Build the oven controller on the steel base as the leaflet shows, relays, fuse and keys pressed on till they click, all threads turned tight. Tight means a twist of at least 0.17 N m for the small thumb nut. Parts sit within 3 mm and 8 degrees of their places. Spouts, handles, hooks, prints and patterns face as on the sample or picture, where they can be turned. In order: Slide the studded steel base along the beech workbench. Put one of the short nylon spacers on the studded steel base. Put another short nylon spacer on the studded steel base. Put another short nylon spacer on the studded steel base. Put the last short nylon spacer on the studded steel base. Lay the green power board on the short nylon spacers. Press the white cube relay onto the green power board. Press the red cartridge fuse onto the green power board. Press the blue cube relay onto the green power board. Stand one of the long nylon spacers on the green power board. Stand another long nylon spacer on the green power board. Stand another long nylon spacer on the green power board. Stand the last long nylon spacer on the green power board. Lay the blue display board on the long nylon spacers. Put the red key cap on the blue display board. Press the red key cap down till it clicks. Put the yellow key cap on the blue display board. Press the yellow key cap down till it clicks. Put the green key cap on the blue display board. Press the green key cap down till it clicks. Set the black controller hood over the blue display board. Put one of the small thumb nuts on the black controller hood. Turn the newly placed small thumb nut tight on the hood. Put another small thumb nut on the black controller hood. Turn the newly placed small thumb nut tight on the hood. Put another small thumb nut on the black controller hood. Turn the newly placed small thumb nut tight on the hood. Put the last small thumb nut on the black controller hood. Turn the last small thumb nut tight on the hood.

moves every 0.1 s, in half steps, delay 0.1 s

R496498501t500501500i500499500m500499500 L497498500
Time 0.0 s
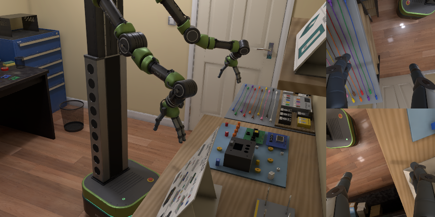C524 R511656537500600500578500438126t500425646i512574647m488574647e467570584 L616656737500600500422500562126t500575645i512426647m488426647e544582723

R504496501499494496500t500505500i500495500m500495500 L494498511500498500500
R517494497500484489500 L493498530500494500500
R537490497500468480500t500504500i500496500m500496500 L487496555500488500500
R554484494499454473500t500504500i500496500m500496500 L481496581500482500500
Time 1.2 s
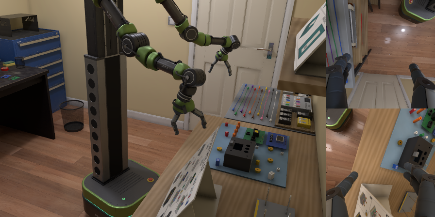C524 R536647537532594512593466516101t500441645i512559646m488559646e470572589 L604656775500600499406500535126t500575645i512426647m488426647e540583740

R535468507489432489500t500506500i500495500m500495500 L445502592500478497500
R531470509487432490500t500505500i500495500m500495500 L442504589500478497500
R527468504487430493500t500505500i500495500m500495500 L438508588500476494500
R523468503486430494500t500506500i500495500m500495500 L433510583499476493500
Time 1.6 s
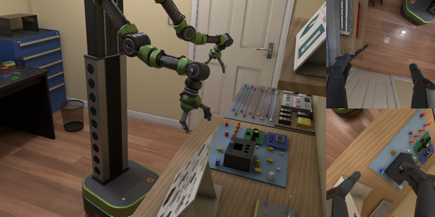C524 R543642538532593519576463554089t500447645i512553647m488553647e471572591 L595657791502600499403503522126t500575645i512426647m488426647e536584747

R520468500483432497500t500505500i500495500m500495500 L429520576499476487500
R517468500482432499500t500505500i500495500m500495500 L425530566499478482500
R514468497480432503500t500505500i500495500m500495500 L431548541499482470500
R511466492477434506500t500505500i500495500m500495500 L445558507497488458500
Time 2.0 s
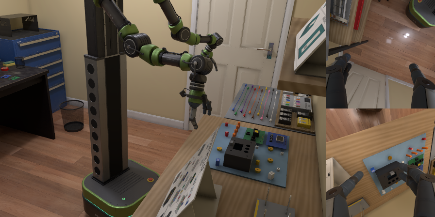C524 R546637538523595521546470583076t500453645i512547646m488547646e472573593 L583662803513599498401513509126t500575645i512426647m488426647e526588751

R511464489477434508500t500505500i500495500m500495500 L466560469499496448500
R509464486476436510500t500505500i500495500m500495500 L483548441500500443500
R509462483473436513500t500505500i500495500m500495500 L494530424502502442500
R506462480472438514500t500505500i500495500m500495500 L497512415502502442500
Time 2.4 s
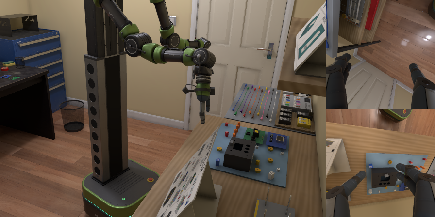C524 R548631536511598514511485598065t500459645i512541646m488541646e473573595 L580671795543590498410543507126t500575645i512426647m488426647e508598739

R506462480473444513500t500505500i500495500m500495500 L497498421502502448500
R503468483477456511500t500505500i500495500m500495500 L496488436500500458500
R500478489483470508500t500505500i500495500m500495500 L497486458500500472500
R500488494t500505500i500495500m500495500
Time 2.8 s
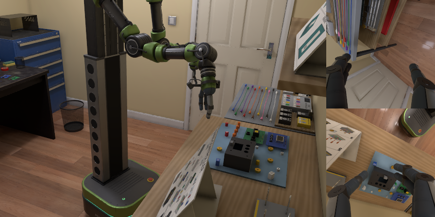C524 R549625532501600501483499599053t500465645i512536646m488536646e474574597 L580670784566575498425565508126t500575645i512426647m488426647e493602727

Rt500505500i500495500m500495500 L499496493500500494500
Rt500505500i500495500m500495500
Rt500505500i500495500m500495500
Rt500505500i500495500m500495500
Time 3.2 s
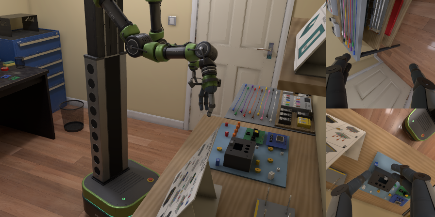C524 R549625532500600500481500598042t500471645i512530647m488530647e474574597 L581670783567574499426567508126t500575645i512426647m488426647e492602726

Rt500505500i500495500m500495500
R494498500t500505500i500495500m500495500
R493498501t500505500i500495500m500495500 L494498500
R493498501t500505500i500495500m500495500
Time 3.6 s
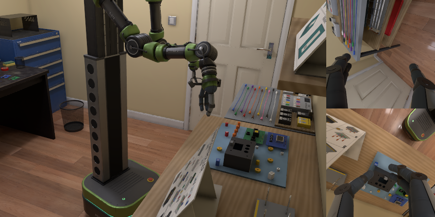C524 R549625532500600500481500598030t500477645i512524647m488524647e473574597 L580670783567574498426567508126t500575645i512426647m488426647e492602726

Rt500505500i500495500m500495500
Rt500505500i500495500m500495500
Rt500505500i500495500m500495500
Rt500505500i500495500m500495500
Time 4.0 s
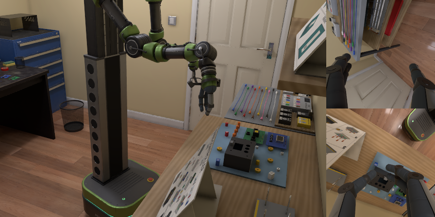C524 R549625532500600500481500598018t500483645i512518647m488518647e473575597 L580670783567574498426567508126t500575645i512426647m488426647e492602725

Rt500505500i500495500m500495500
Rt500505500i500495500m500495500
Rt500505500i500495500m500495500
R497492500t500505500i500495500m500495500
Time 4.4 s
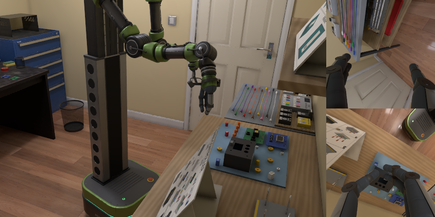C524 R549625532500600500481500598007t500489645i512513647m488513647e473575597 L580670783567574498426567508126t500575645i512426647m488426647e492602725

R499482499t500505500i500495500m500495500
R504466490500494500500t500504500i500495500m500495500
R516452473500484500500i500495500m500495500
R528446455500476500500t500503499i500497499m500497499
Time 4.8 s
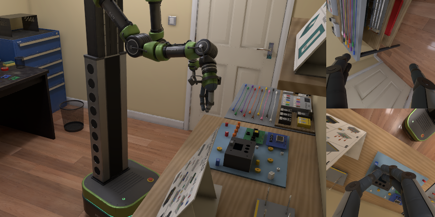C524 R550620531500600500478500597000t500494645i512507647m488507647e474573596 L580670783567574498426567508126t500575645i512426647m488426647e492602725

R541448436501468499500t500514493i500489495m500489495
R543456435501466499500t500525484i500480489m500480489
R535466448501472499500t500529479i500477486m500477486
R521478468500480500500t500521486i500482490m500482490
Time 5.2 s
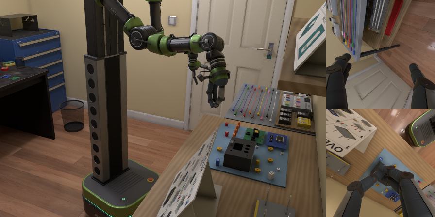C524 R557612520500600501460499592000t500502641i512502644m488502644e481561588 L580670783567574498426567508126t500575645i512426647m488426647e492602725

Rt500512493i500490495m500490495
R501494496t500505497i500495498m500495498
Rt500499500i500499500m500499500
Rt500495502i500504501m500504501
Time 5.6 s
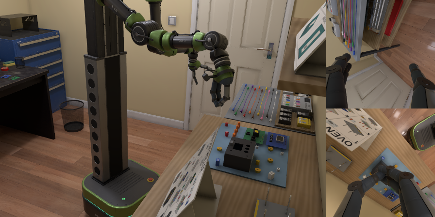C524 R559611518500600500456499590000t500501642i512503645m488503645e482557586 L580670783567574498426567508126t500575645i512426647m488426647e492602725

R496498501t500495501i500504501m500504501
Rt500496501
Ri500503501
Rm500503501
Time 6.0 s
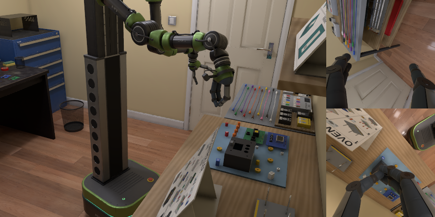C524 R559611518500600500456500590000t500499642i512504645m488504645e482558586 L580670783567574498426567508126t500575645i512426647m488426647e492602725

R494498500
Rt500496501
R493498499 B500499501
R493498499500502500500i500503501 B500499502
R490500496m500503501 B500499504
R487500496i500503501 B500499504
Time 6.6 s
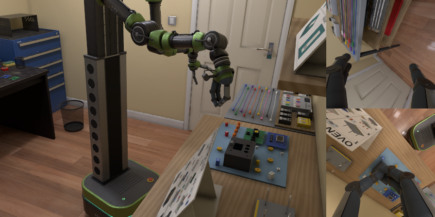C524 R559611518500600500456500590000t500497642i512506646m488506646e482558586 L580670783567574499426567507126t500575645i512426647m488426647e492602726

R486498497500502500500t500498501i500501501 B501498505
R484498496t500510495i500491496m500491496 B501498505
R482498493500504500500t500523485i500480489m500480489 B501497506
R480498491t500529478i500474484m500474484 B500497507
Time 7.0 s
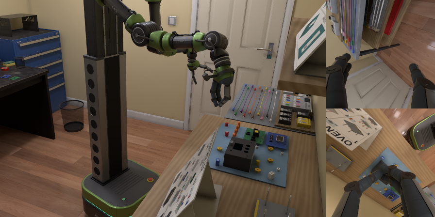C524 R559611519500600500456500590000t500498641i512505645m488505645e482559586 L578670784567574500426567506126t500575645i512426647m488426647e491602726

R478498491500504500500t500522485i500481489m500481489 B500497508
R478498491500504500500t500513492i500488494m500488494 B501497508
R475498491500504500500t500507496i500493497m500493497 B501496509
R475498491500504500500t500502499i500498499m500498499 B501496510
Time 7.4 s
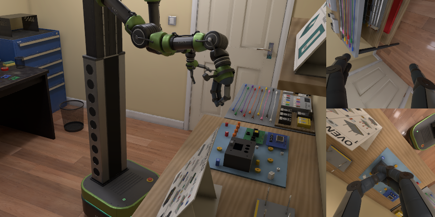C524 R559611518500600500456499590000t500503639i512501643m488501643e482561585 L575670786567574501426567505126t500575645i512426647m488426647e489602725

R474498489500504500500t500496502i500502502m500502502 B501496511
R471498489500506500500t500491504i500506503m500506503 B501495511
R468498488500506500500i500506503m500506503 B501495512
R466500485500506500500i500505502 B501495512
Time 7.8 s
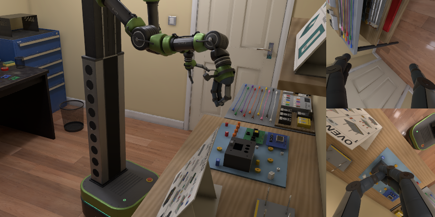C524 R560611519500600500456499590000t500500640i512504645m488504645e482564585 L571670789567574503426567502126t500575645i512426647m488426647e487602725

R463498484499506498500 B501494513
R464498486500506500500 B501494514
R462500485500508500500t500510495i500491496m500491496 B501494515
R461498483500508500500t500524485i500480489m500480489 B501494515
